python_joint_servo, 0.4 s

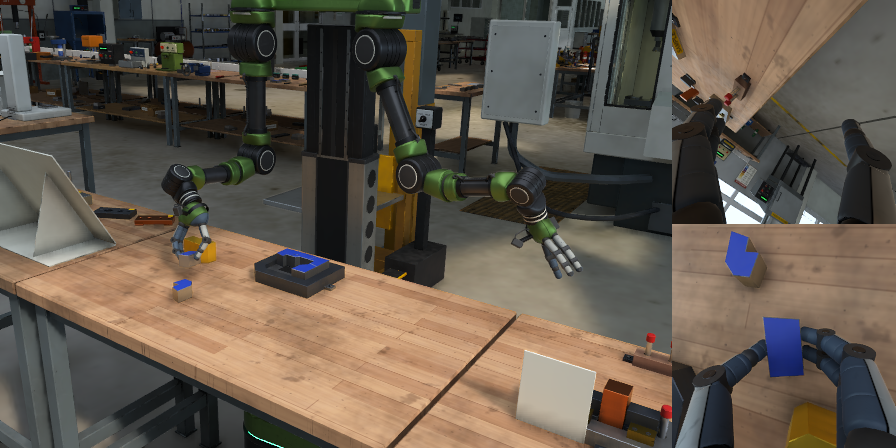R joints 8 -7 102 54 -85 64, 504 -153 957, 45 20 -87, 15 -98 -15, 30, tips 0 -23 144, 12 24 146, -12 25 147. L joints 70 22 80 -27 -95 -35, 246 825 1026, 19 62 -77, -83 -32 -46, 126, tips 0 75 145, 12 -74 147, -12 -74 147. Torso joints 783. Base. Camera 1803 992 1621, -84 -44 -32, -47 88 2
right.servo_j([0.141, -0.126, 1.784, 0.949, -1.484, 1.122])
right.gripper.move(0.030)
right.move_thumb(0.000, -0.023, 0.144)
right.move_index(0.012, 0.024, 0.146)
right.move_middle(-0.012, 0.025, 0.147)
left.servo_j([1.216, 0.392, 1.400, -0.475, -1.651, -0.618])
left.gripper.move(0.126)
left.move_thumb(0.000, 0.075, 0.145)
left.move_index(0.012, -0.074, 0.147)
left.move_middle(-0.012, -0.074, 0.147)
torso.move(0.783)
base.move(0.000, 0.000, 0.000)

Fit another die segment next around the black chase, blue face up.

right.servo_j([0.033, -0.311, 1.884, 1.147, -1.035, 1.087])
right.gripper.move(0.015)
right.move_thumb(0.000, 0.003, 0.133)
right.move_index(0.012, 0.001, 0.139)
right.move_middle(-0.012, 0.001, 0.138)
left.servo_j([1.215, 0.392, 1.399, -0.475, -1.650, -0.618])
